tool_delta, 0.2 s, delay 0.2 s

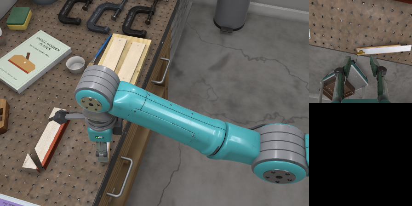R -129 715 378, -7 100 -2, 4 3 100, 46. Camera 781, 0 81 59, 100 0 0

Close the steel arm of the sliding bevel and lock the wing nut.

R468494467482534500500
